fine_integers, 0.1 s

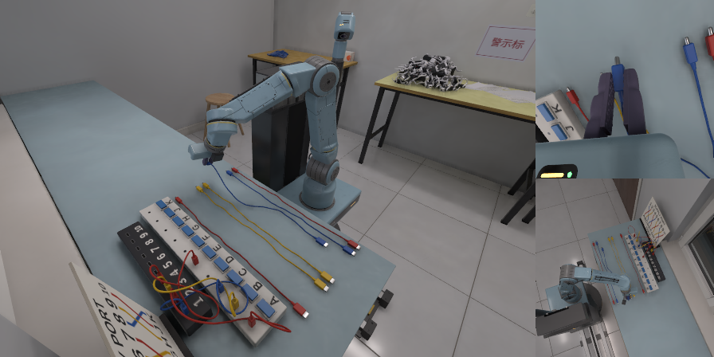R -156 -407 90, -48 -3 -88, 21 97 -14, 11. Base. Camera 478 -782 555, -55 58 -60, 72 70 2
-15620,-40737,9046,-3259,-26278,1182,1078,0,0,0

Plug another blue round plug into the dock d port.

-12153,-43169,10287,-5204,-26861,1873,505,-7,1,0
